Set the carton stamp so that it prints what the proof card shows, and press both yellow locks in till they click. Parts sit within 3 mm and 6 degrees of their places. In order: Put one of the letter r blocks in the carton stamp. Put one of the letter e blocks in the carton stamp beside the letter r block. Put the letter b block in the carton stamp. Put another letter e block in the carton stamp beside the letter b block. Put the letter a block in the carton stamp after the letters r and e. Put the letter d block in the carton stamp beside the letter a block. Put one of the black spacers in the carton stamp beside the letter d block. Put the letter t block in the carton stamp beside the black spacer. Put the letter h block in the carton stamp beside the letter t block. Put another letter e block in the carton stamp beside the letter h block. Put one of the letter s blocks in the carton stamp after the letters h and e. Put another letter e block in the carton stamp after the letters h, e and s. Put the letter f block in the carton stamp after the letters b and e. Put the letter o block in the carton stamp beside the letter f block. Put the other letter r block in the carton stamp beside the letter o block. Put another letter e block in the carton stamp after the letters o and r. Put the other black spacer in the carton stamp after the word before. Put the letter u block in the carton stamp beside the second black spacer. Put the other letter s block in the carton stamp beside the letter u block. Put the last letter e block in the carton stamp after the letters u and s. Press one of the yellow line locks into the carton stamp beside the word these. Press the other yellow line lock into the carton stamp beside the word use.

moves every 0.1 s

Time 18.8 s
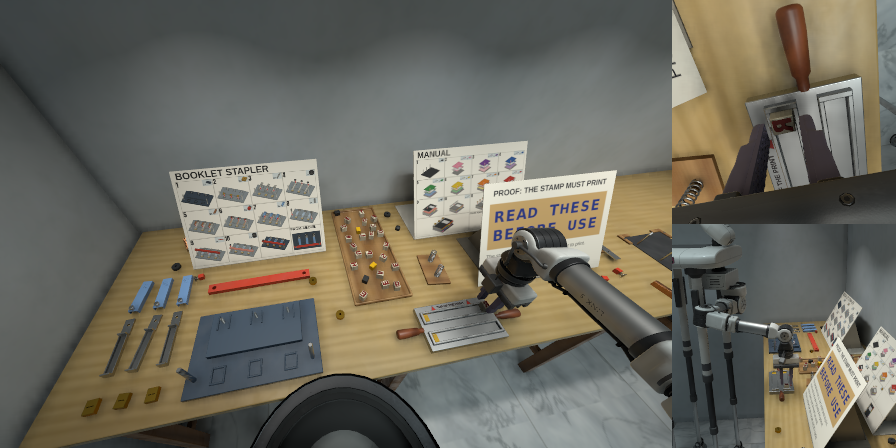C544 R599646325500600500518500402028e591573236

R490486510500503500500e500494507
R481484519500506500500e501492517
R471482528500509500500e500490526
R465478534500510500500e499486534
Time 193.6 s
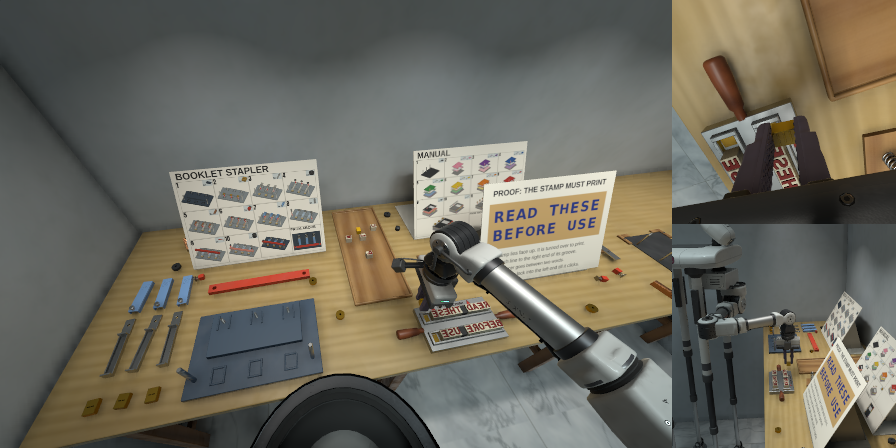C544 R556641322500600501491499600019e592586238

R509503487499491500500
R504502493500495500500
R502501497
hold
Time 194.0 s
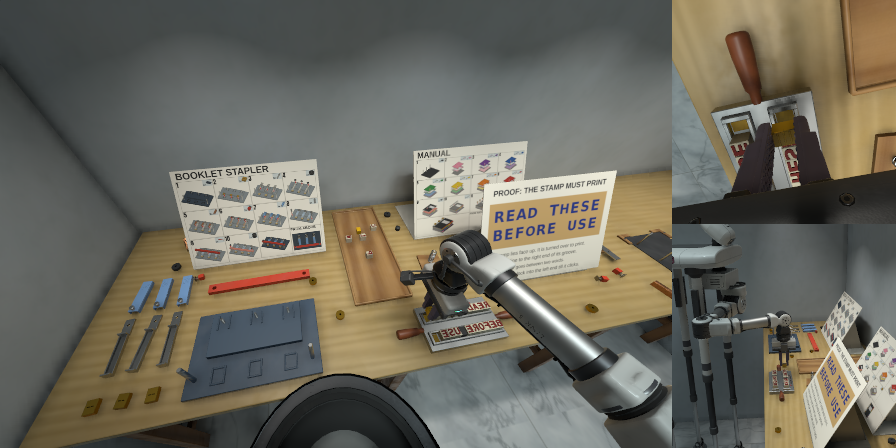C544 R559642318500600500482500598019e591585233

hold
hold
R500505501
R500511500
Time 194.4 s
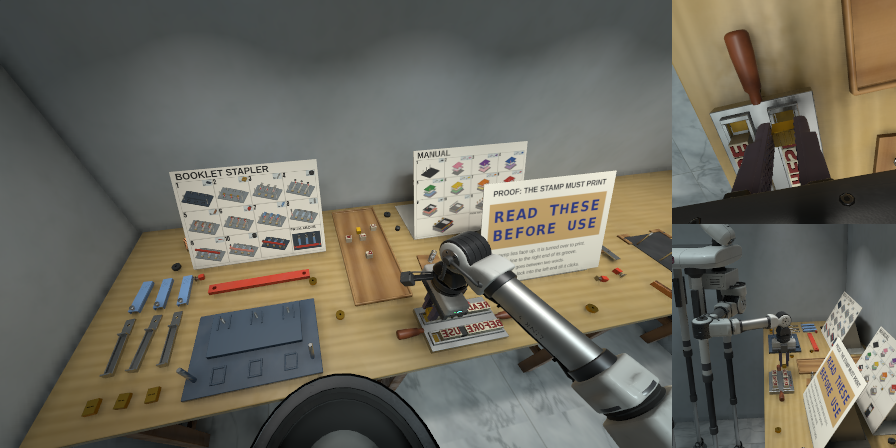C544 R559643318500600500482500598019e591586233

R500514500
R499513500
R500510500
R500508500
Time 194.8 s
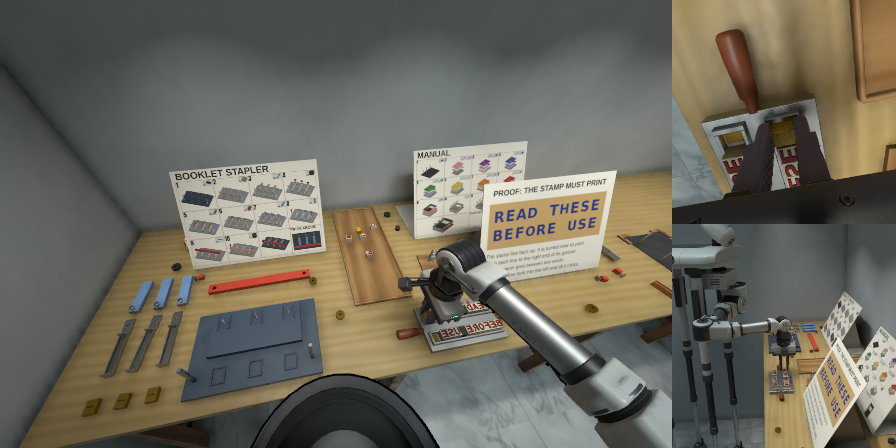C544 R559649318500600500482500598019e591588233

R500507500
R500506500
R500505500
R500505500499500500500
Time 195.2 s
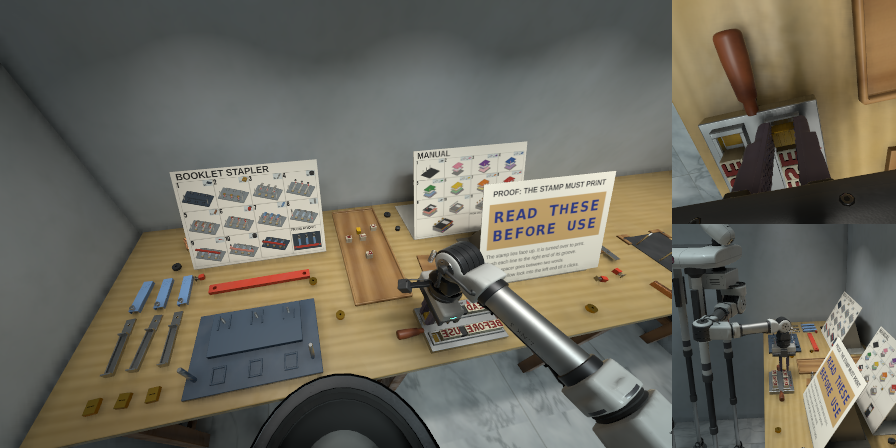C544 R559650318500600501482499598019e591589234

hold
hold
R500502500
R500500500
R500499500
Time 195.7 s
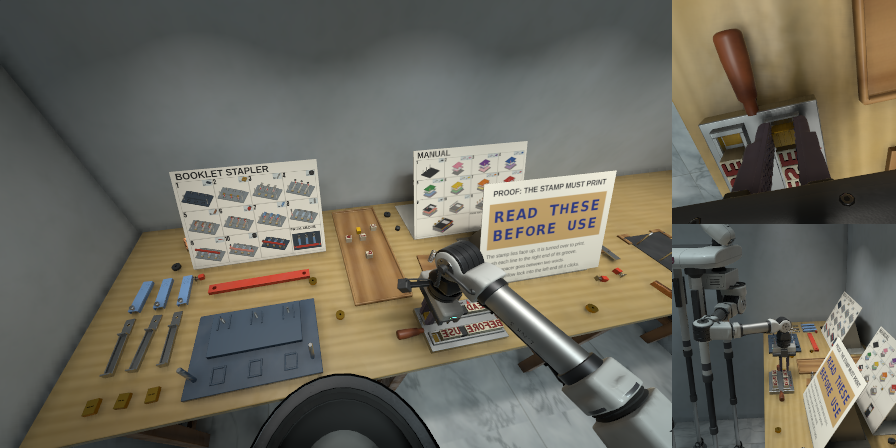C544 R559649318500600500482500598019e591588234

hold
hold
R500500500
R500501500500500500514
R500501500500500500509
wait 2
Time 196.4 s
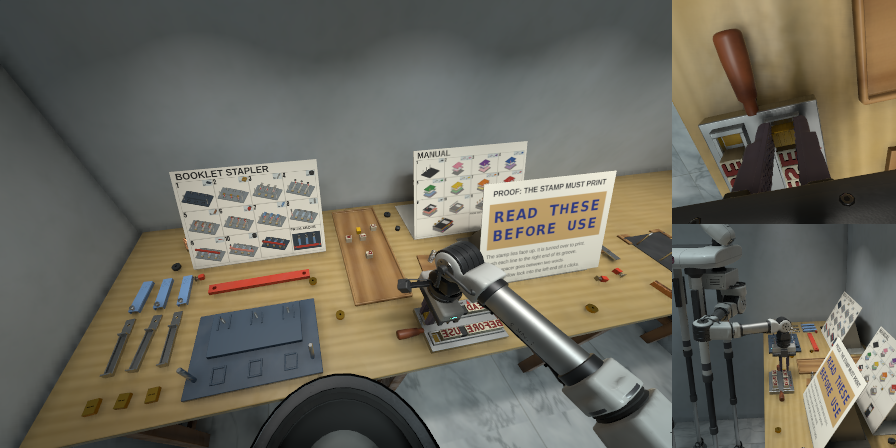C544 R559649318500600500482500598019e591589234

hold
hold
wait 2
R500496500
R500491500
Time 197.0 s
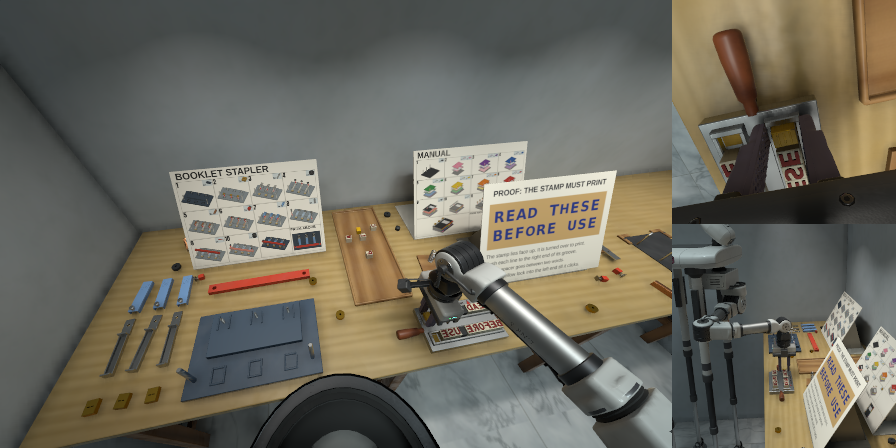C544 R559649318500600500482500598028e591588234

R500487500
R499486502
R494490514e502500517
R487494528500501500500
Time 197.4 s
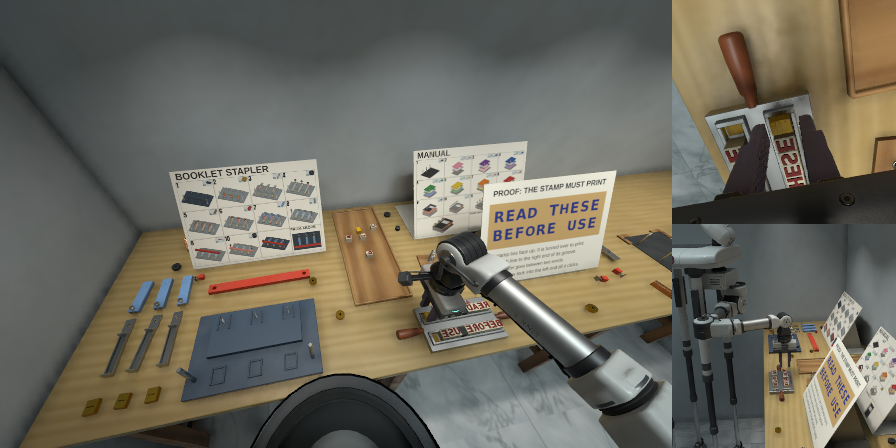C544 R558644320500600500482500598028e592586237

R480497541500502500500
R476498550500502500500
R474499554500502500500
R473500555
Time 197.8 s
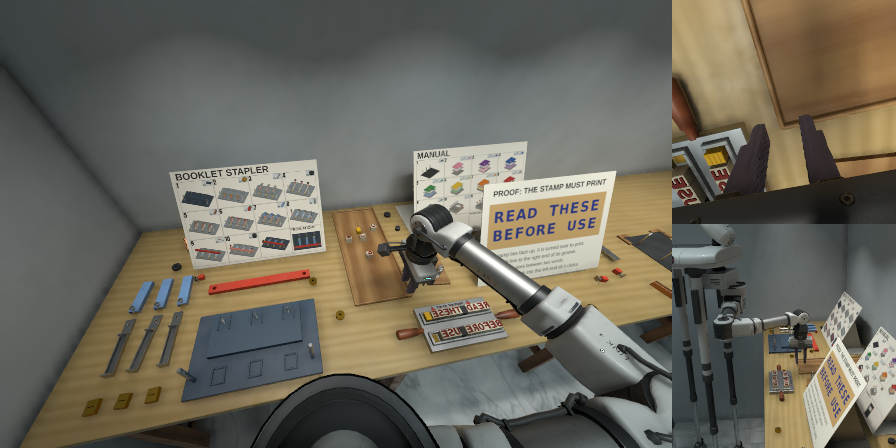C544 R548643340500600500485500599028e591586261

R473500556500502500500
R473500557
R474500557501502499500
R474500556501502499500e472503553
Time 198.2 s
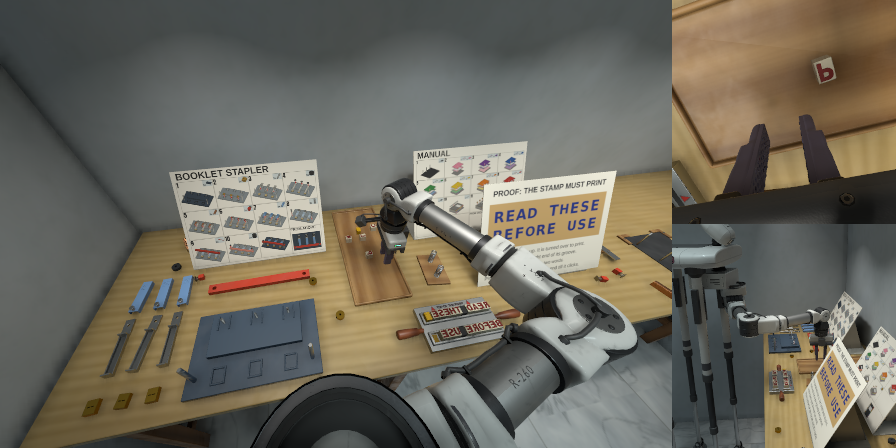C544 R537643364500600499488501599028e582585287

R473501556501502500500e468504551
R474503556501502500500
R476504552
R479504546501501499500
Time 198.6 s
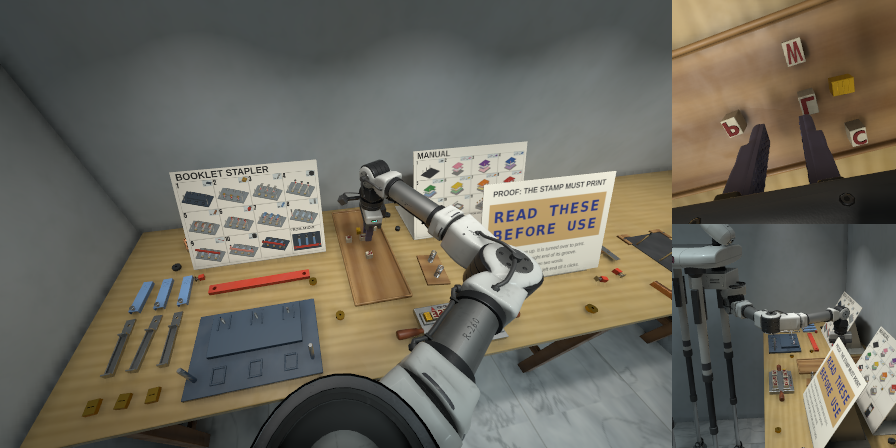C544 R525644387500600499490501600028e567586308

R484505535
R490505524501501500500
R495503514
R498501507
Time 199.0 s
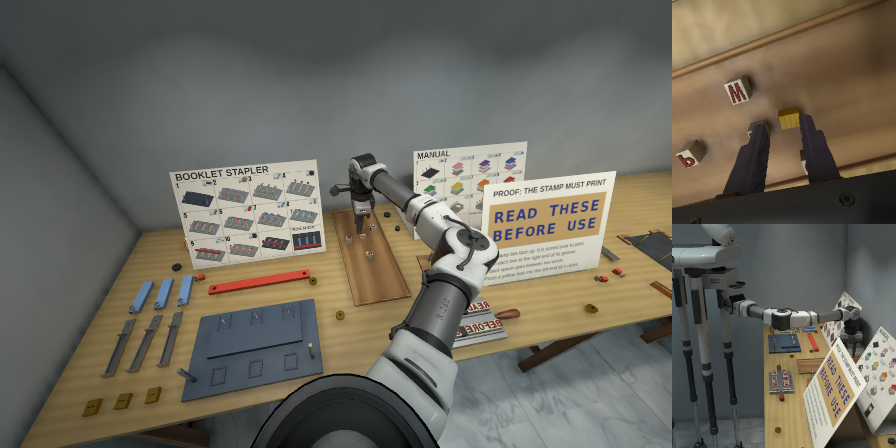C544 R520646398500600499492501600028e557586317

R499501503
hold
hold
hold
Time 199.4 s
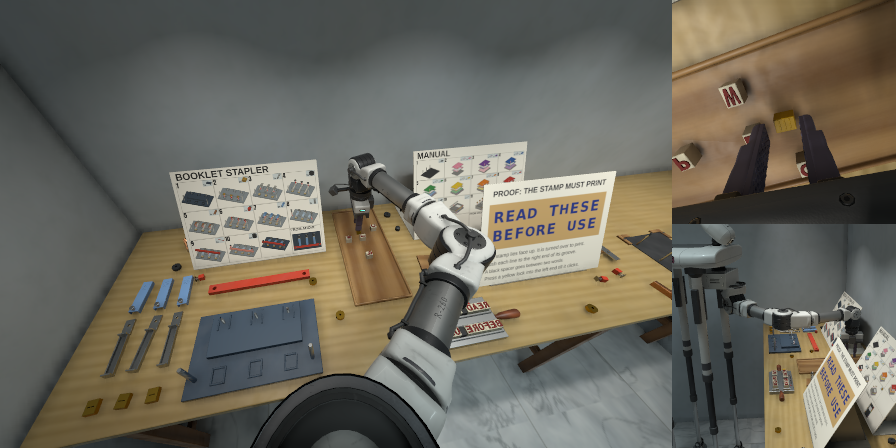C544 R520646399500600500492500600028e557586317

R501506500501499500500
R501512500501498500500
R501514500
R501512501
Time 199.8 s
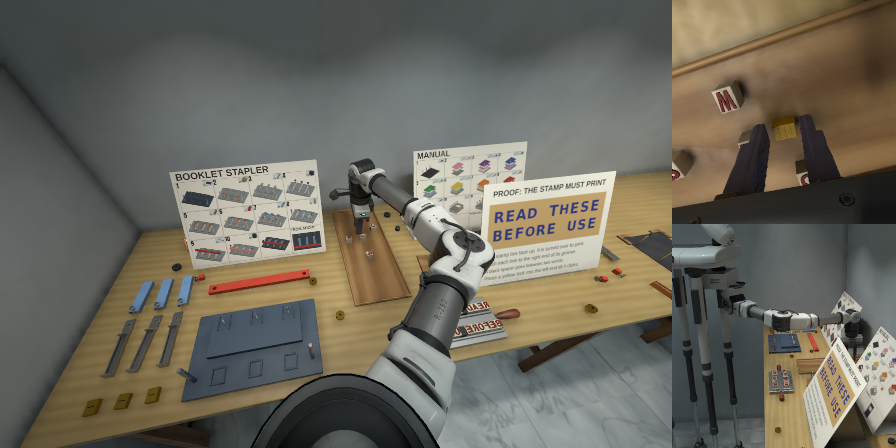C544 R520650399500600500490500599028e557588317

R501508500
R500505500
hold
hold
R500500500500500500472
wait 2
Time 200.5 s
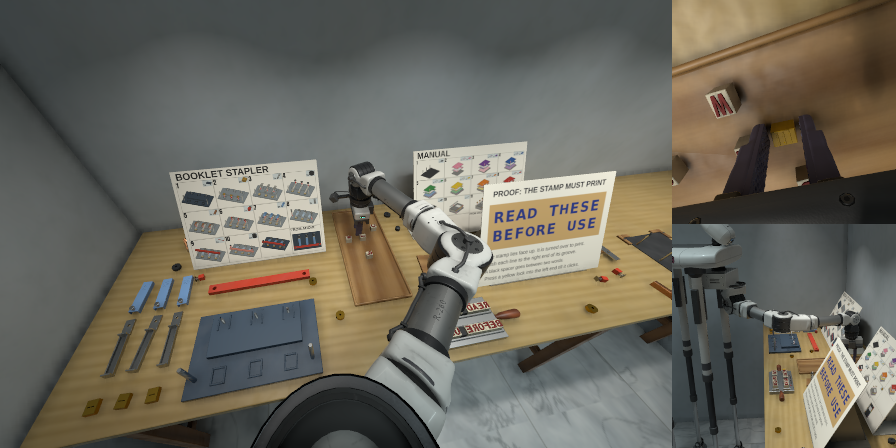C544 R520652399500600500490500599028e557589317

hold
hold
hold
hold
hold
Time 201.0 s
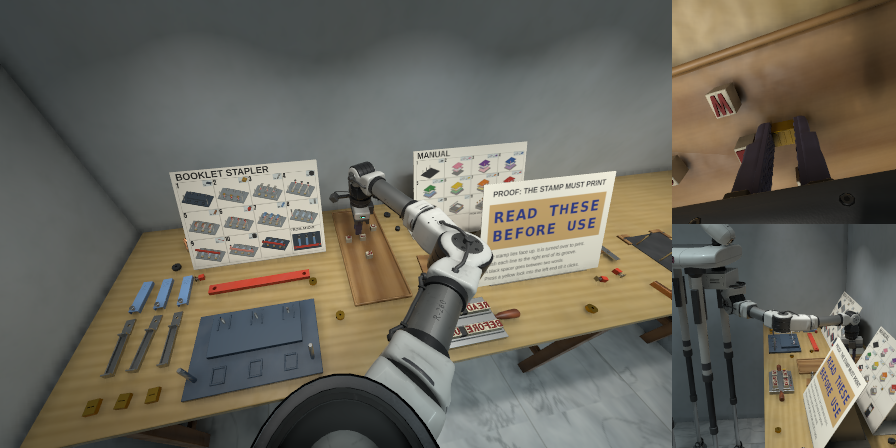C544 R520652399500600500490500599019e557589317

R500494500
R500488500
R500483500
R501481498
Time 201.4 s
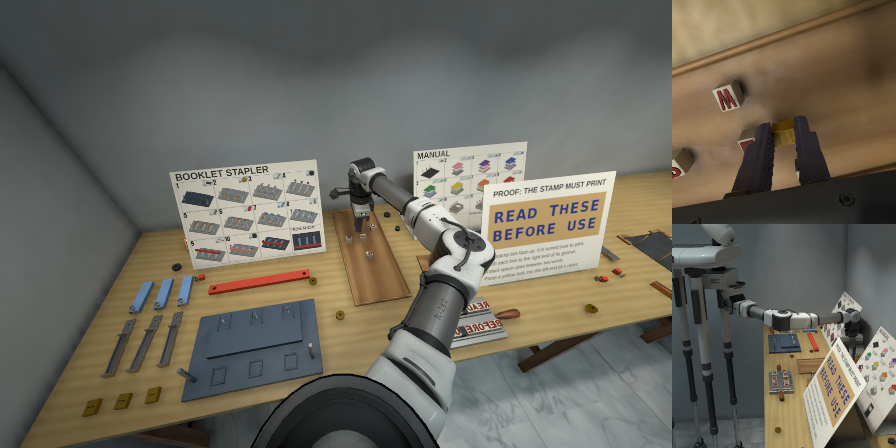C544 R520648399500600501490499599019e557587317

R506484486
R512489472499499500500
R518491459
R522492451499499501500
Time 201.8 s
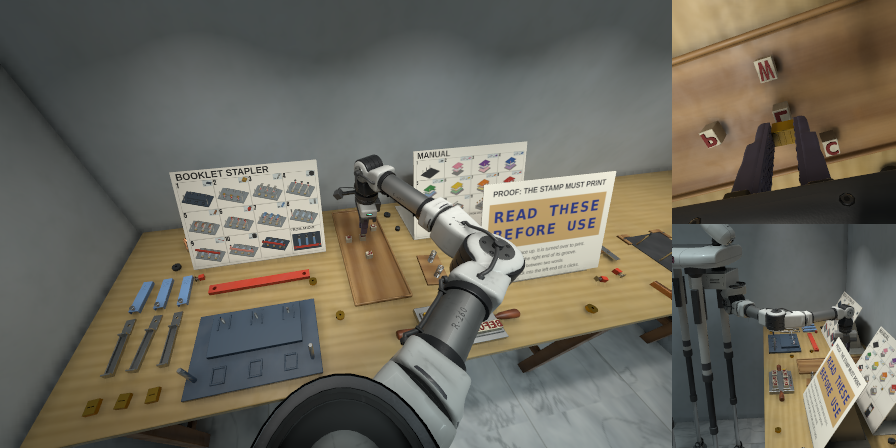C544 R524643391500600500489500599019e567584309

R524495446500499501500e538502454
R524498444500499500500e534504452
R524499443499498500500e531502449
R525500443e527503447
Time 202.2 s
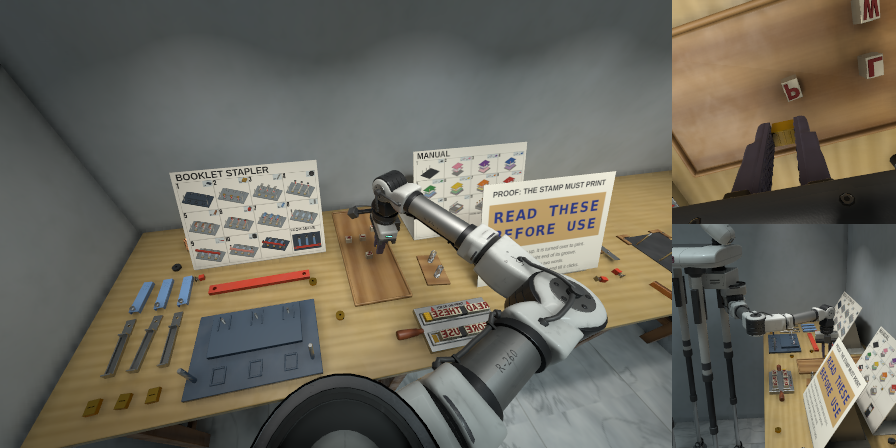C544 R534641368500600501487499599019e582585288

R525500442
R525500443499499500500
R525501443499498500500
R525500443
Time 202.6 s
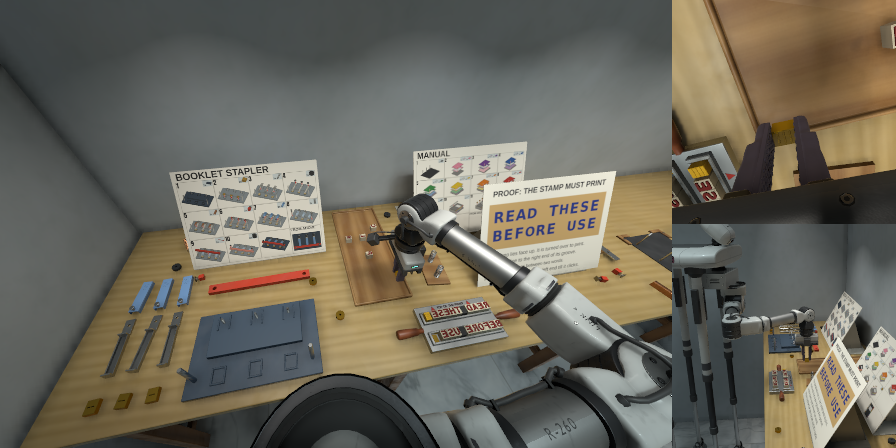C544 R546641341500600501485499599019e591586263

R525500443499499501500
R524501443499498501500e501504432
R523502447
R520502454
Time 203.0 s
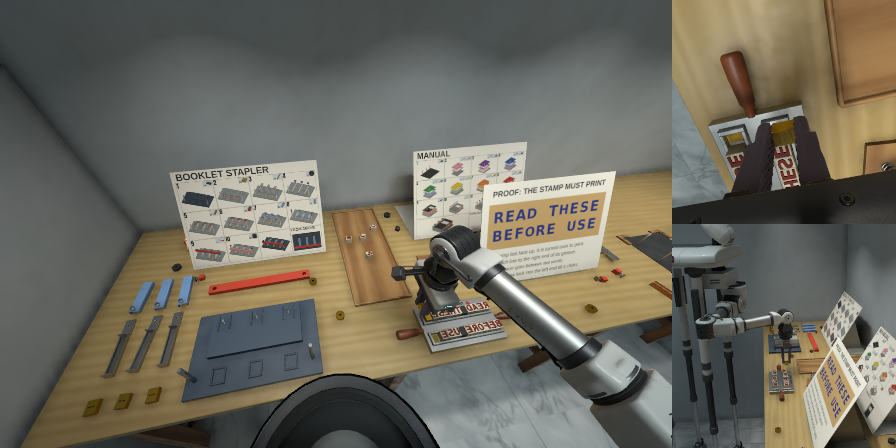C544 R556642317500600501483499599019e591587234

R515503465
R511503476499499500500
R507502486
R503501493
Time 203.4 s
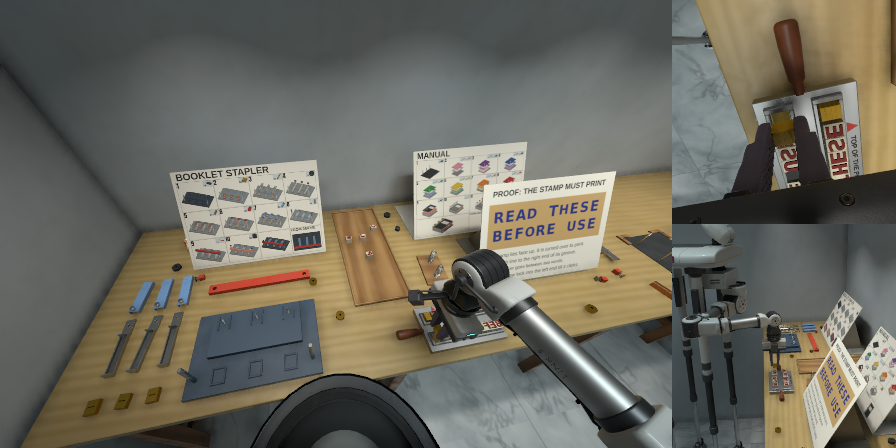C544 R561643306500600500482500598019e588586220

hold
hold
R501500500
hold
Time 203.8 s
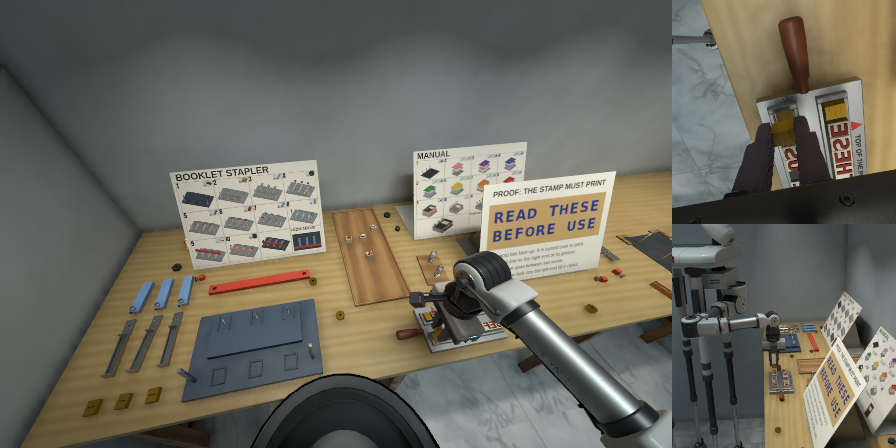C544 R561643305500600500482500598019e588586220

R500501500
R500506500
R500511500
R501514500
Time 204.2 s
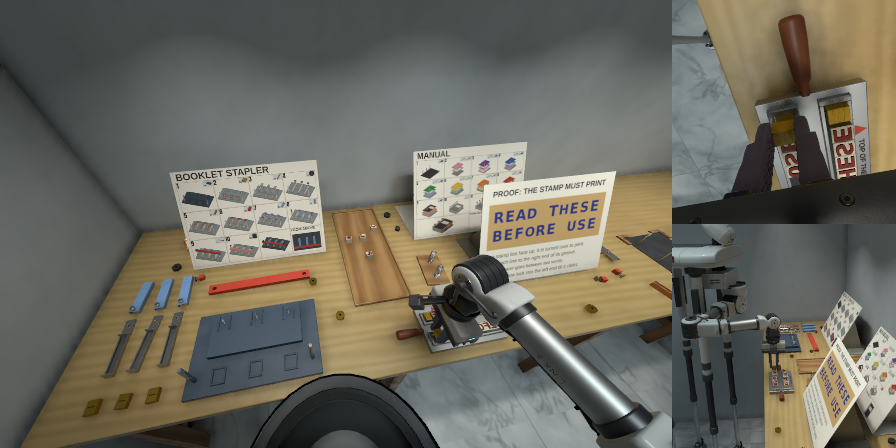C544 R561645305500600500482500598019e588587220

R500513500501500499500
R500510500
R500507500
R500507500
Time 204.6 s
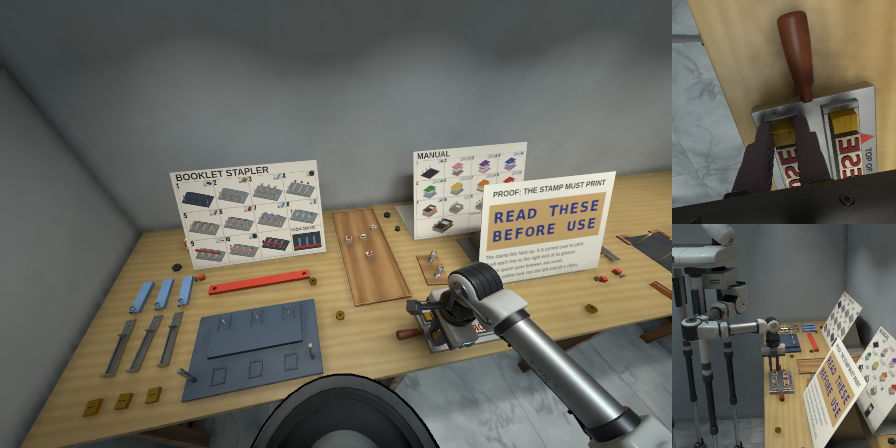C544 R561650305500600500482500598019e588589219

R500506500
R500505500
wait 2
R500503500
R500500500e500503498
Re500503498
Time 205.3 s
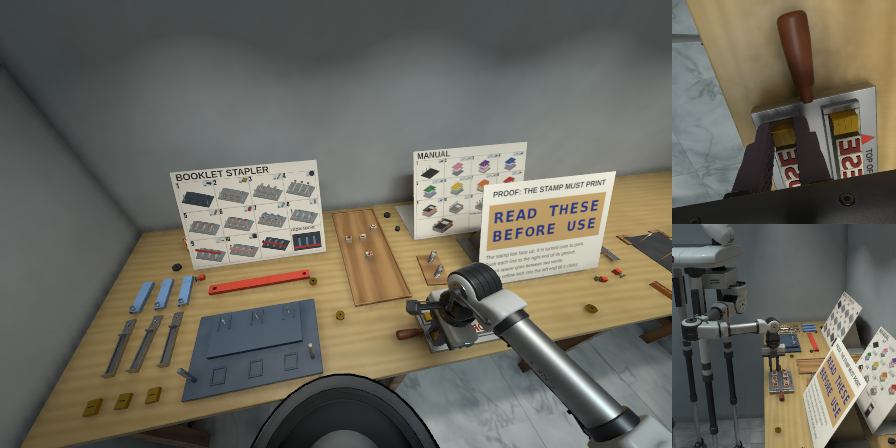C544 R561650305501600500482500598019e588589219

hold
hold
hold
R500501500500500501515
R500501500500500500509
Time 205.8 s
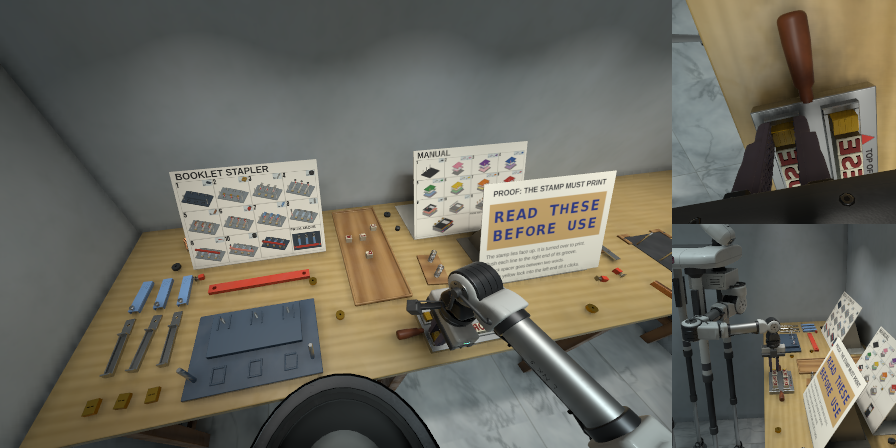C544 R561649305500600500482500598019e588590219

R500501500500500500500
hold
hold
hold
hold
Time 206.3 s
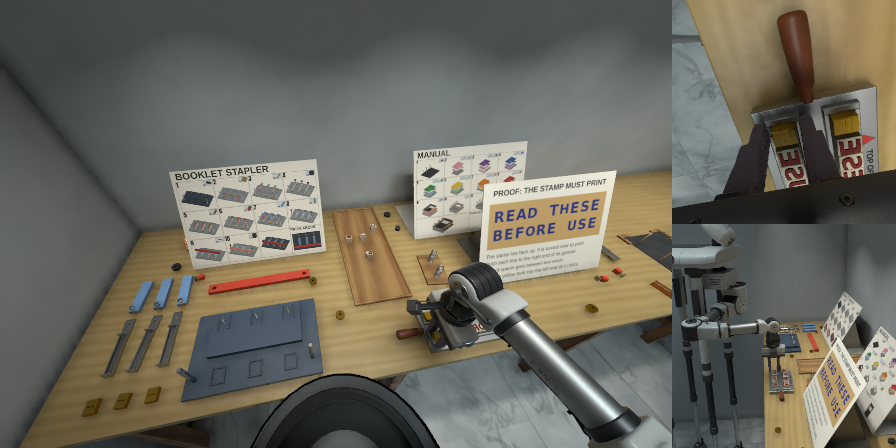C544 R561650305500600500482500598028e588590219

hold
R500496500
R500491500
R500487500
R500484500500500500540
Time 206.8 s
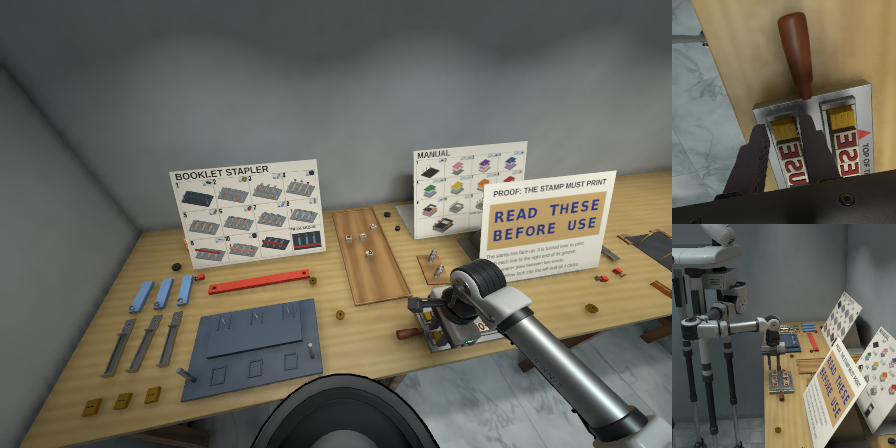C544 R561647305500600500482500598028e588588219

R501476502500500500540
R502466504500500500540
R503453505500500500540e503479508
R504445506500500500529
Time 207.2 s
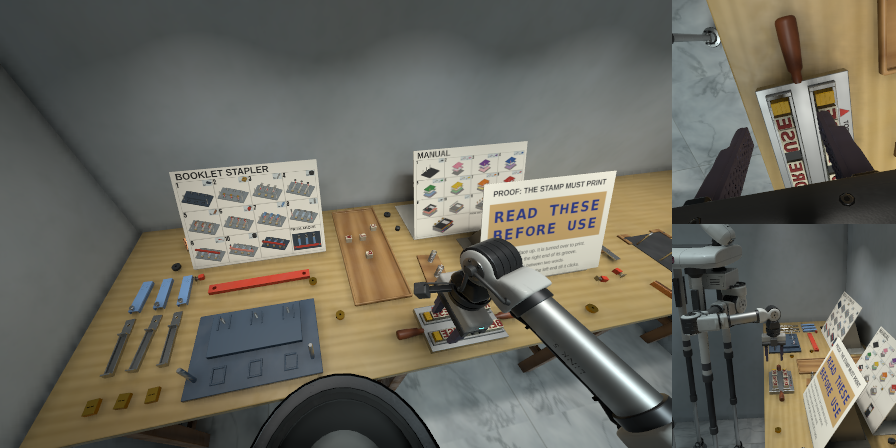C544 R562635306500600500482500598058e589581221

R504445506
R504451507e498458506
R506468510e497462508
R508485513
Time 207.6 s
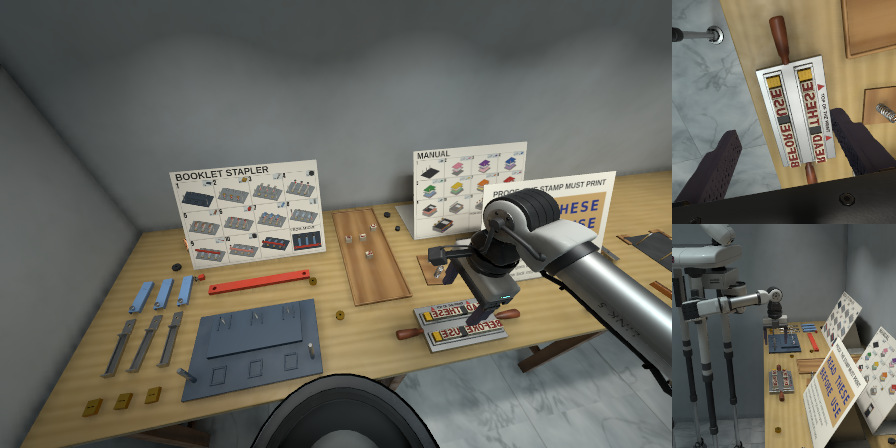C544 R564612310501600500482500598079e588566224

R506496511
R504500507
R502500503
hold
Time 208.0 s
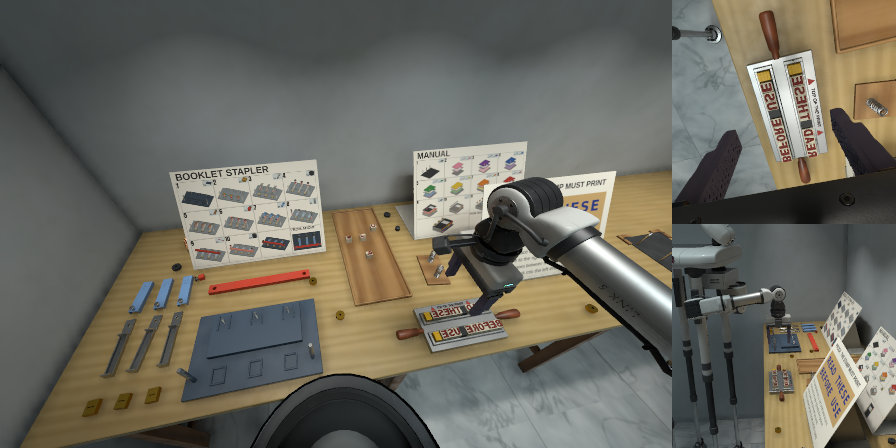C544 R565611313500600500482500598079e589565227

hold
hold
hold
hold
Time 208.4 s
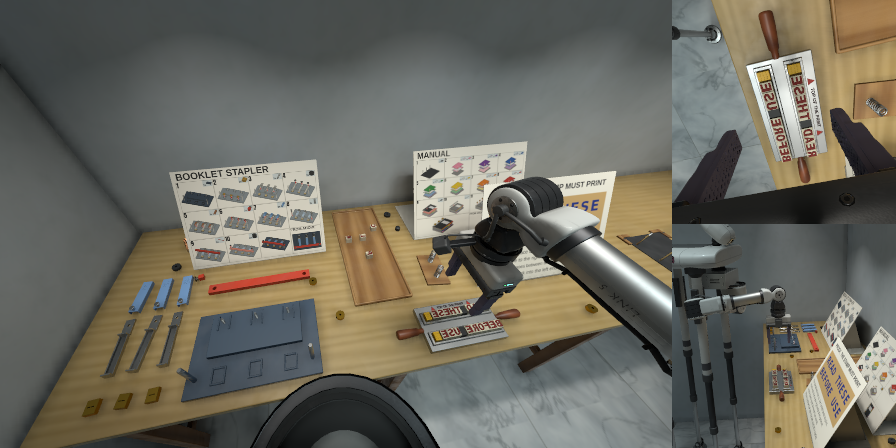C544 R566611313500600501482500598079e589565227

hold
hold
hold
